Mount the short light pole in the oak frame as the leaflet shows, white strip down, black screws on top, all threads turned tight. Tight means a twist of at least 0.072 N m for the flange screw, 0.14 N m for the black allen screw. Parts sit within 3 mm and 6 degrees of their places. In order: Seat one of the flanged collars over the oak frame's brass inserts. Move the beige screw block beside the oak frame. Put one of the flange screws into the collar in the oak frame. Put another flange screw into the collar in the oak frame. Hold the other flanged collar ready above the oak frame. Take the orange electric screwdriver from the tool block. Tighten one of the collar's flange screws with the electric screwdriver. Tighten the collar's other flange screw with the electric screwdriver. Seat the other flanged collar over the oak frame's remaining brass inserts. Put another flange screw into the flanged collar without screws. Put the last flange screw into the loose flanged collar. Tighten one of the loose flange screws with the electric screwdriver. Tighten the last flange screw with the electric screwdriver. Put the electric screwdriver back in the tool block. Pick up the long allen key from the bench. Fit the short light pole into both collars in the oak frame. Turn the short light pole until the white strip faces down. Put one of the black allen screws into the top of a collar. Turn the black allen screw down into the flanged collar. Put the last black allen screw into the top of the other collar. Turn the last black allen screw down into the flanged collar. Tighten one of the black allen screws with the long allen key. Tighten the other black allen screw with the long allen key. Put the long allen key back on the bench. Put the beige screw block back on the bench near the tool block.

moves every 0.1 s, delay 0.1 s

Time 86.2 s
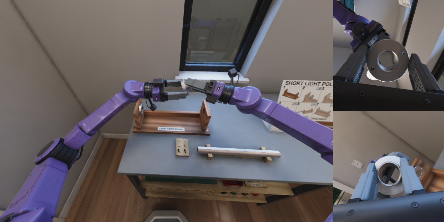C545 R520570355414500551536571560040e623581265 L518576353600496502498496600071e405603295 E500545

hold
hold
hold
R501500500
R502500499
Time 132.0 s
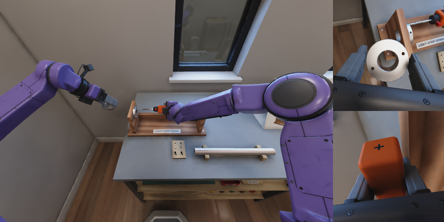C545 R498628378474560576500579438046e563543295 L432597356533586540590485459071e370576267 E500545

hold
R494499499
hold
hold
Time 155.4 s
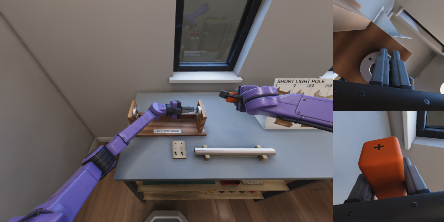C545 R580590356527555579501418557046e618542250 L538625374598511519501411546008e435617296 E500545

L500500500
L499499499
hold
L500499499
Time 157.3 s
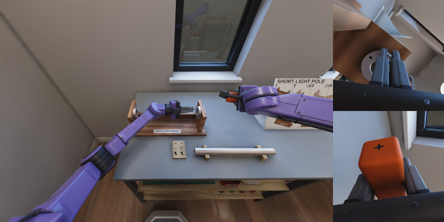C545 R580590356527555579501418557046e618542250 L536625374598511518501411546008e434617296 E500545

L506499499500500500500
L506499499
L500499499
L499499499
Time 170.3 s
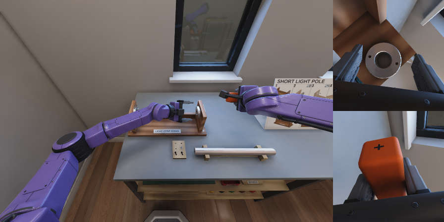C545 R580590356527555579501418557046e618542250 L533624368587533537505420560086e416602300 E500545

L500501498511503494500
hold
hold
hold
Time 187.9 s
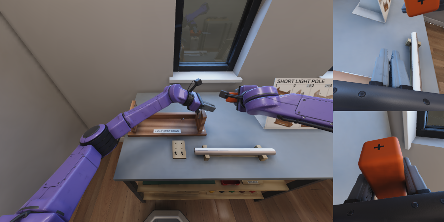C545 R580590356527555579501418557046e618542250 L556607354591542500502495400008e440596304 E500545

L496512498
L496508499
hold
hold
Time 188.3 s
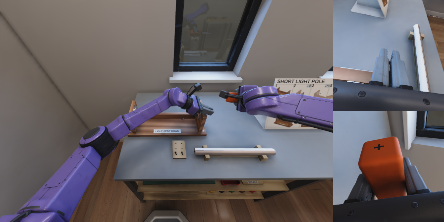C545 R580590356527555579501418557046e618542250 L555612354590543499499500400008e439598304 E500545

L500500499
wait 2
L499499500
L497498500
L496497500
L495497499
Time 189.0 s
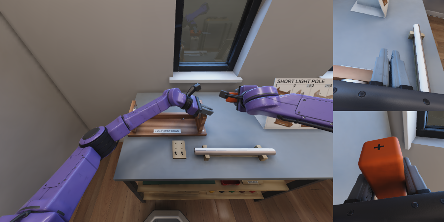C545 R580590356527555579501418557046e618542250 L554612354590543499499499400008e438598304 E500545

L494497499
L493497499
L493497500
L493497499
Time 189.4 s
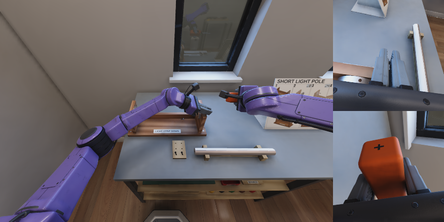C545 R580590356527555579501418557046e618542250 L553611353590543499499500400008e436598304 E500545

L493497499
L493497499
L493496500
L493496500
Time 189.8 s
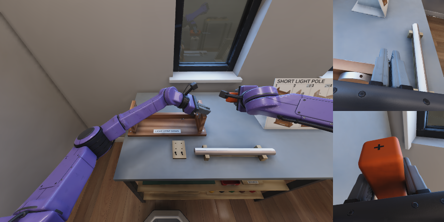C545 R580590356527555579501418557046e618542250 L551610353590543499499499400008e434598304 E500545

L492496500
L493497499
L494498499
L495498499
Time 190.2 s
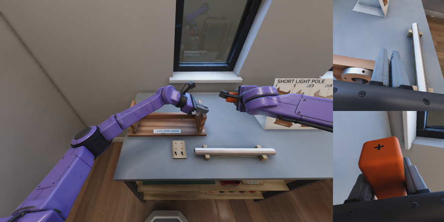C545 R580590356527555579501418557046e618542250 L548609354590543499500500400008e432597304 E500545

L496498499
hold
hold
hold
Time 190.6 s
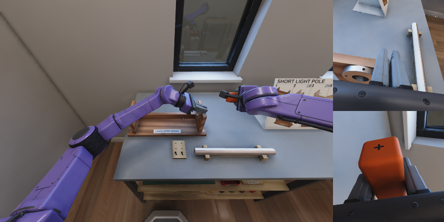C545 R580590356527555579501418557046e618542250 L547608353590543499499500400008e431597304 E500545

L494498500
L489495501498499500500
L483494502492494499500
L482495504484489499500
L484500507476483498500
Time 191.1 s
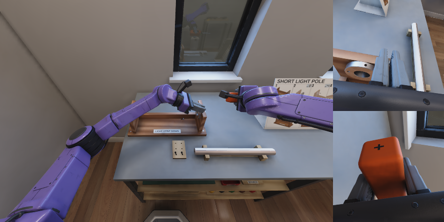C545 R580590356527555579501418557046e618542250 L543607354590543500502496400008e428597304 E500545

L490504509470480497500
L494508510467477497500
L494509511466476497500
L494509511465475497500
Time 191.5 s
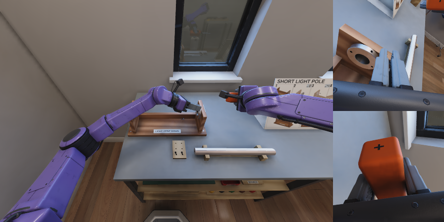C545 R580590356527555579501418557046e618542250 L539608357591541507525461411008e423598303 E500545

L494509510465475497500
L494509510465475497500
L494509510465475497500
L493509510465475497500
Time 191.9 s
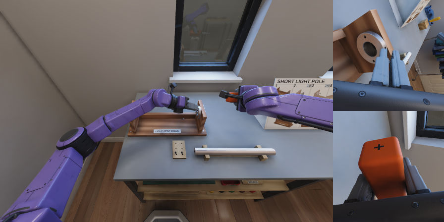C545 R580590356527555579501418557046e618542250 L537612361588544517546427449008e421597303 E500545

L493510509465475497500
L493510509465476497500
L494511509465476497500
L494510509465476497500
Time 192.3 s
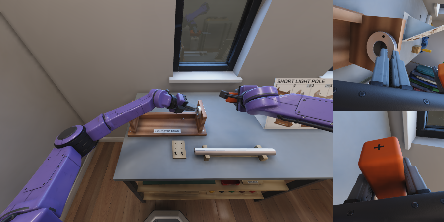C545 R580590356527555579501418557046e618542250 L535616365583550523551414503008e421595303 E500545

L493510509465475498500
L493510508465475498500
L494510507465475497500
L494510507465475497500
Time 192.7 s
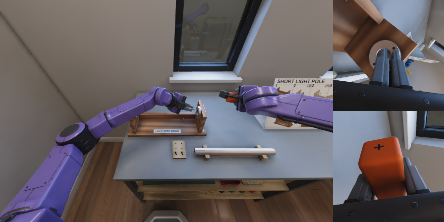C545 R580590356527555579501418557046e618542250 L532620369577559524539426555008e423592304 E500545

L494510508466476497500
L496509507469478497500
L500507505474481498500
L505504503482487499500
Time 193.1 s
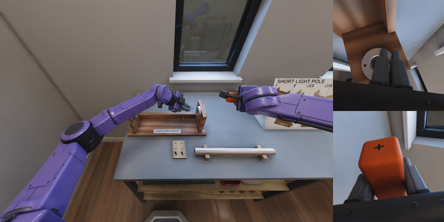C545 R580590356527555579501418557046e618542250 L530624372573566519514459590008e428591305 E500545

L509502501489493499500
L510501500495497499500
L508500500
L504500500
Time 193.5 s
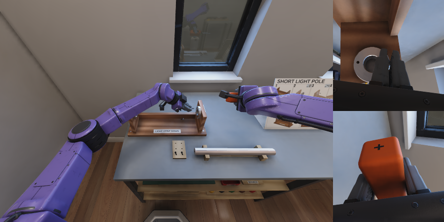C545 R580590356527555579501418557046e618542250 L533625372571568516502476597008e433590305 E500545

hold
hold
hold
L501499499
L502499499500499500500
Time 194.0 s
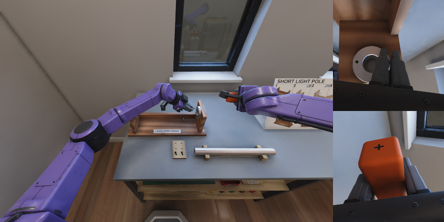C545 R580590356527555579501418557046e618542250 L534625372571568516501476597008e434590305 E500545

L504498499
L505499500
L505499500
L505500500
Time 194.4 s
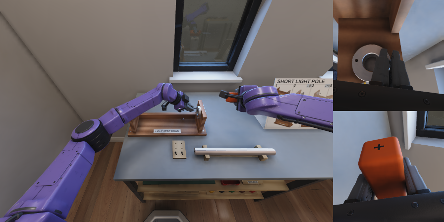C545 R580590356527555579501418557046e618542250 L536625372571568517500476597008e435590305 E500545

L505499499
L504499499
L503499500
L501500500
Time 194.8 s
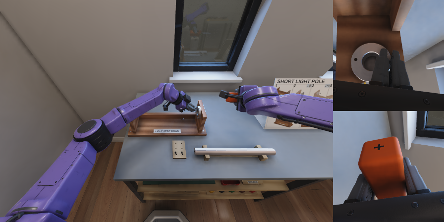C545 R580590356527555579501418557046e618542250 L538625372571568517500476597008e437590305 E500545

hold
hold
hold
hold
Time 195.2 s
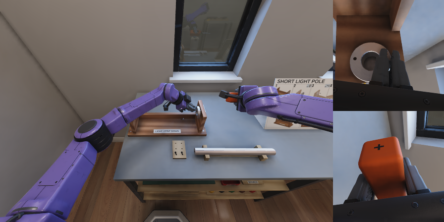C545 R580590356527555579501418557046e618542250 L538625372571568517500476597008e438590305 E500545

hold
L500500500
L500501500
L500502500
L500502500
L500502500
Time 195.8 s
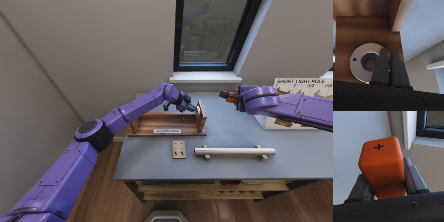C545 R580590356527555579501418557046e618542250 L538625372571568517500476597008e438590305 E500545

L500503500
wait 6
L501501499
L501500499
L501499499
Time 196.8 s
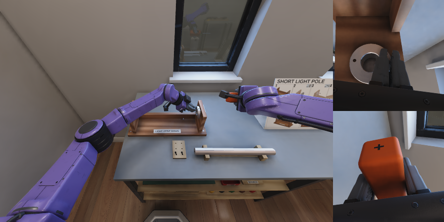C545 R580590356527555579501418557046e618542250 L538626373572568517500476597008e438590305 E500545

hold
L500498500
hold
hold
